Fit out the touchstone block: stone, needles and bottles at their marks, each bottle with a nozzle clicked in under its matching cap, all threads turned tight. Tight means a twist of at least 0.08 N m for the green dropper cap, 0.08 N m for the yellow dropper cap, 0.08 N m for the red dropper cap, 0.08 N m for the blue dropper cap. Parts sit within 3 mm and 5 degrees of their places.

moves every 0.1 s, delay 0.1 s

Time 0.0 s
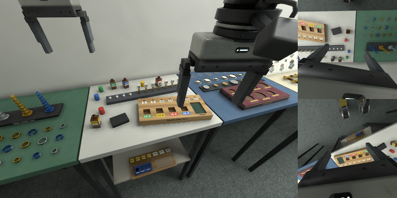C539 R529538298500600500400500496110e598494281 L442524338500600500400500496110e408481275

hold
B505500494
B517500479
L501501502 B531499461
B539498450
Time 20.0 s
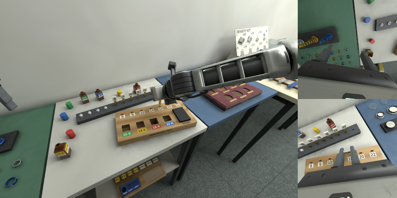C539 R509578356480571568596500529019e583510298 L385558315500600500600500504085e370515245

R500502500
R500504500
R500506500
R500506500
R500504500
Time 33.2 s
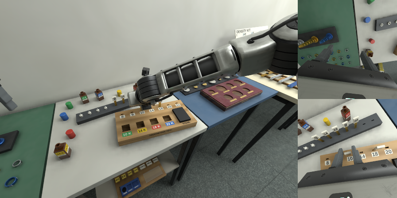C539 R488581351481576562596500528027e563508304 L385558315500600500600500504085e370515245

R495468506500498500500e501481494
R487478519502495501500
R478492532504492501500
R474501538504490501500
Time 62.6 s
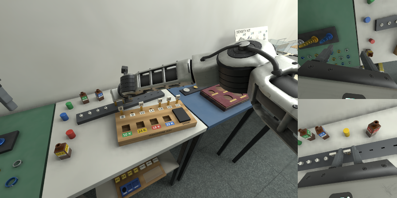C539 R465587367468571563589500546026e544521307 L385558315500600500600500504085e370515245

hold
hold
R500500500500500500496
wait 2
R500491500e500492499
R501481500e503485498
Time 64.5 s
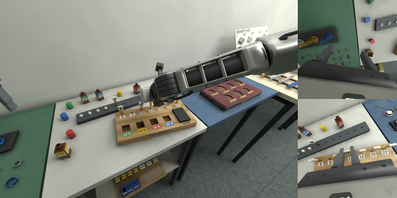C539 R499578353480571568596500529019e574508302 L385558315500600500600500504085e370515245

hold
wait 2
R499501500
R499503500
R499505500
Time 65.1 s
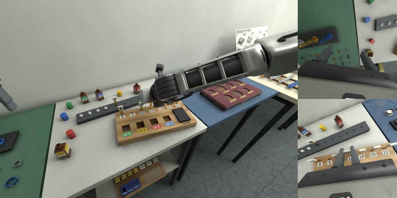C539 R499579353480571568596500528019e573509302 L385558315500600500600500504085e370515245

R500506500
R500504500
hold
hold
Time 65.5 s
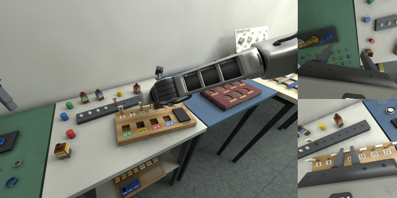C539 R499581353480571568596500528019e573510302 L385558315500600500600500504085e370515245

R500504500
R500508500
R500509500
R500507500
R500504500
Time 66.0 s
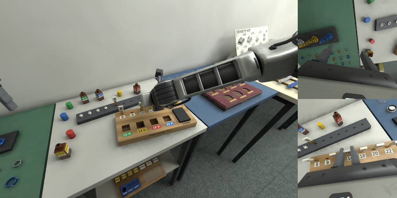C539 R499584353480571568596500528019e573513303 L385558315500600500600500504085e370515245

hold
hold
R500500500500500500510
R500500500500500500508
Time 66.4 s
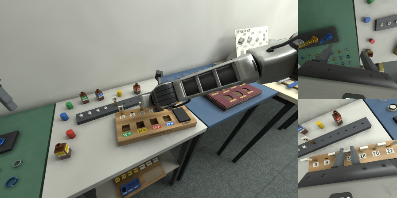C539 R499585353480571568596500528019e573513303 L385558315500600500600500504085e370515245

hold
hold
hold
hold
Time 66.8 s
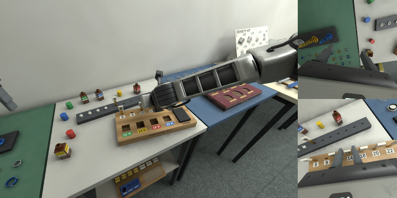C539 R499585353480571568596500528027e573513303 L385558315500600500600500504085e370515245

hold
hold
hold
hold
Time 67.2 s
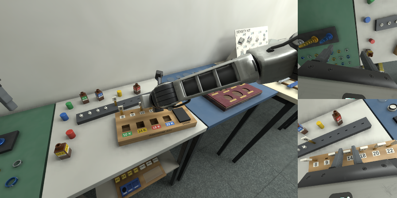C539 R499585353480571568596500528027e573513303 L385558315500600500600500504085e370515245

hold
hold
hold
hold
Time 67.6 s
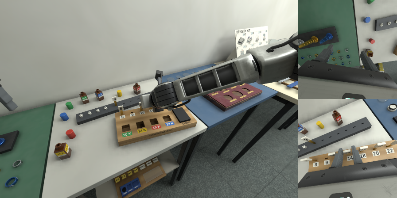C539 R499585353480571568596500528027e573513303 L385558315500600500600500504085e370515245

hold
hold
hold
hold
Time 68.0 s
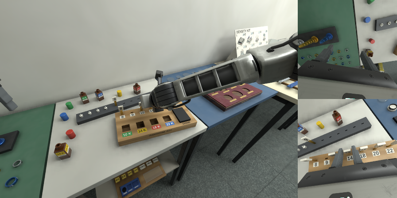C539 R499585353480571568596500528027e573513303 L385558315500600500600500504085e370515245

hold
hold
hold
hold
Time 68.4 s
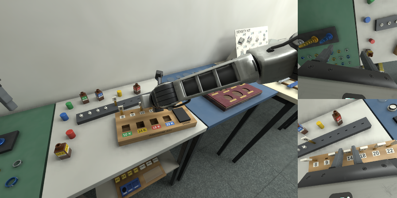C539 R499585353480571568596500528027e573513303 L385558315500600500600500504085e370515245

R500491500e500491498
R500481500e500485496
R499470500e503479493
R496465501500499500500e501479493
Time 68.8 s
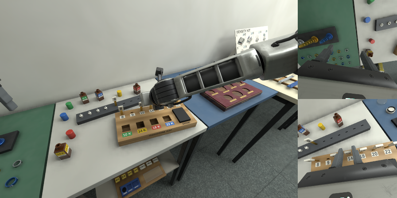C539 R499579353480571568596500528027e573507301 L385558315500600500600500504085e370515245

R484471503500498500500e491484497
R472483506500497500500e479493503
R461495509500495500500e469501507
R454503510500494500500e463508509
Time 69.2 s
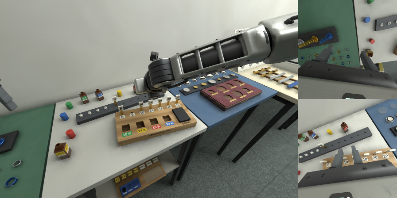C539 R490568355477571567595500532027e565503302 L385558315500600500600500504085e370515245

R452506510500494500500e460511508
R452506510500494500500e460511505
R453506510501494500500
R456506510501494501500
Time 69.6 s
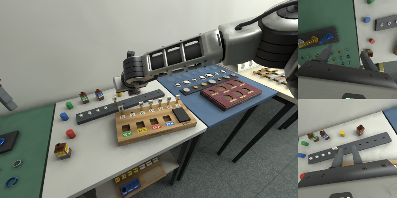C539 R469571360472571564591500541027e547508305 L385558315500600500600500504085e370515245

R468509507500495501500
R481513504500497500500
R491515502
R496514501
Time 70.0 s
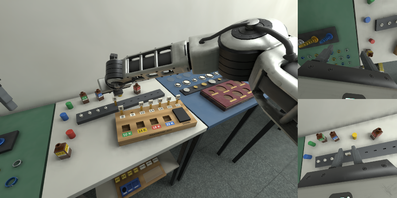C539 R456575362467571562589500546027e538515305 L385558315500600500600500504085e370515245

R499509501
hold
hold
hold
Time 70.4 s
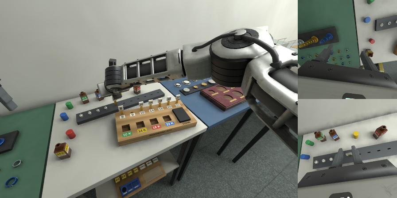C539 R456578362467571563589500546027e538516305 L385558315500600500600500504085e370515245

hold
R500509500
R500518499
R500520499
R501517500
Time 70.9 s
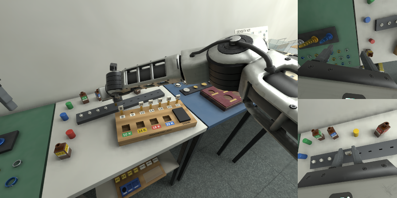C539 R456584362467571563589500546027e537520305 L385558315500600500600500504085e370515245

R501510500
R500503500
hold
R500500500500500500489
hold
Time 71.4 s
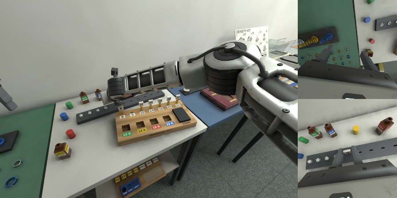C539 R456587362467571563589500546027e537521305 L385558315500600500600500504085e370515245

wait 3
R500500500500500500496
hold
hold
R500491500e499491499
R501481499
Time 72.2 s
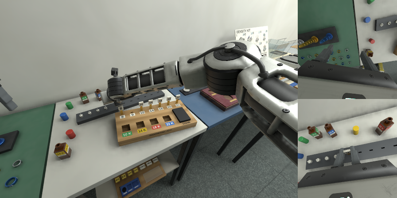C539 R456587362468571563589500546019e537520305 L385558315500600500600500504085e370515245

R508476494500502500500
R517477488500505500500
R528484480500507500500
R537493475500509500500
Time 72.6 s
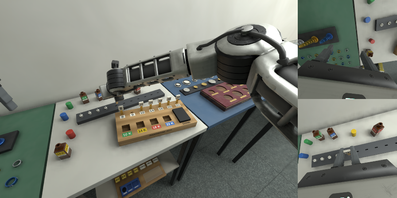C539 R461577358470571564591500542019e544511305 L385558315500600500600500504085e370515245

R539498474500510500500e526485498
R534500477500509500500e521487497
R521505485
R510510494499503500500
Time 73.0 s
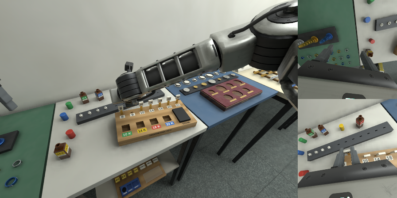C539 R476576348478570568595500530019e554507304 L385558315500600500600500504085e370515245

R503508498
hold
hold
hold
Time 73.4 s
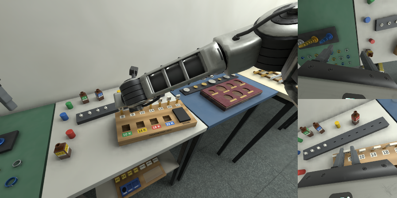C539 R478578347480571568596501528019e554508305 L385558315500600500600500504085e370515245

hold
R500502500
R501504500
R501506501
R500506501
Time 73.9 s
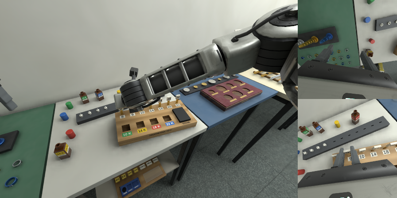C539 R478580347480571568596501528019e554509305 L385558315500600500600500504085e370515245

R500504500
hold
hold
hold
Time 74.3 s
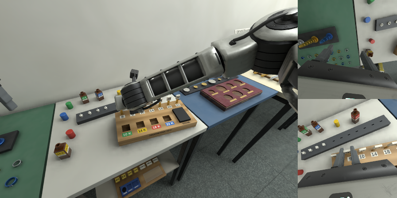C539 R478581347480571568596501528019e553509305 L385558315500600500600500504085e370515245

R500504500
R500508500
R500509500
R499507500
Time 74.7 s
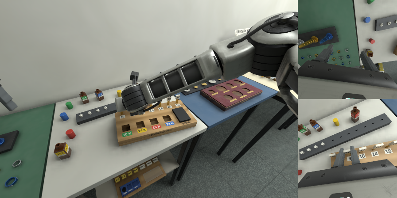C539 R478583347480571568596501528019e553511306 L385558315500600500600500504085e370515245

R499504500
hold
hold
R500501500500500499510
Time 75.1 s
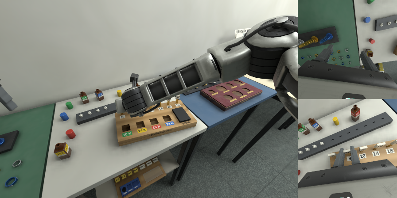C539 R478584347480571568596501528019e553512306 L385558315500600500600500504085e370515245

R500501500500500499508
hold
hold
hold
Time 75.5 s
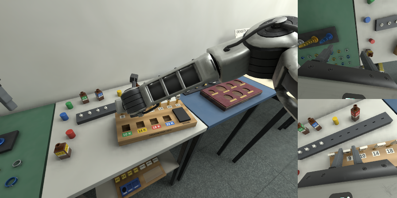C539 R478585347480571568596500528027e552512306 L385558315500600500600500504085e370515245

hold
R500489500
R500478500e505484496
R501468502500499500500e507478494
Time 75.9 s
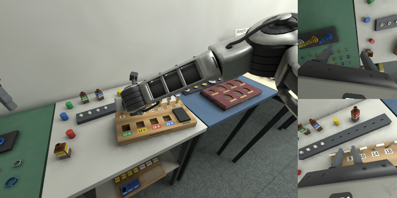C539 R478580347480571568596500528027e553509305 L385558315500600500600500504085e370515245

R501464507500498500513e509478493
R501473520500494501500
R501488533500490500500
R502499543500487500500
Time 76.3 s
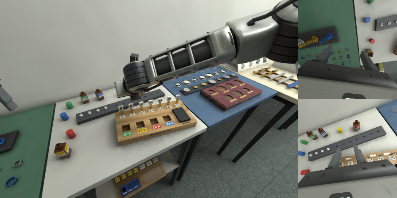C539 R478569355474571566593500537040e558504303 L385558315500600500600500504085e370515245

R501505548501485500500e506515504
R502508549501484500500e501518505
R502508547501484501500e497524507
R502507544501486501500
